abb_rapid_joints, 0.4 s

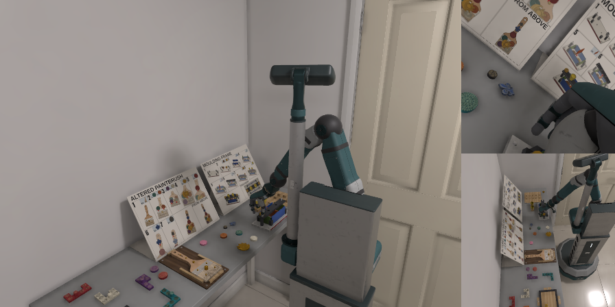R joints -81 15 132 -3 0, 120 457 83, 0 0 -100, 16 99 0, 23, tips 13 17 125, 15 68 125, 6 43 74. Torso joints 614. Base. Camera -1021 -301 870, 74 59 -33, 62 -79 -3
MoveAbsJ [-80.7,14.6,131.9,-3.2,-0.4], vmax, fine, tool0;
g_MoveTo 23.2;
Set_thumb [12.8,17.5,125.2];
Set_index [15.2,68.0,125.4];
Set_middle [6.3,43.4,73.8];
Set_torso [613.5];
Set_base [0.0,0.0,0.0];

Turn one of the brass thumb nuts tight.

MoveAbsJ [-80.3,10.1,138.7,-6.1,0.0], vmax, fine, tool0;
g_MoveTo 15.1;
Set_thumb [15.8,25.6,124.3];
Set_index [15.0,68.3,125.4];
Set_middle [6.1,43.5,73.3];
Set_base [-0.2,0.0,0.0];
